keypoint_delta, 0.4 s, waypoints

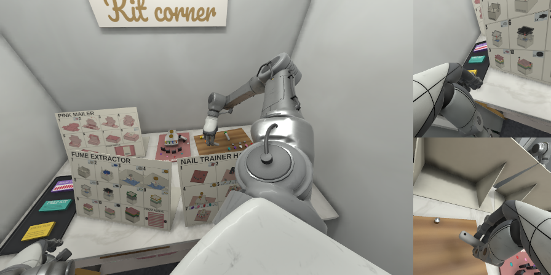R 30 544 574, 1 100 0, -35 0 -94, 11, tips 16 36 134, 26 63 136, 7 63 135, -11 47 60. L -413 526 58, 0 100 0, 80 0 -61, 104, tips 9 10 133, 25 -112 135, 6 -113 135, -11 -113 131. Base. Head -53 41. Camera 659, 0 66 75, 100 0 0

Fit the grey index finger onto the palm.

R338504544503500485495500516t502521492i498489496m499492497r500500500 L500500500500500500500500500 B500500500 E501500
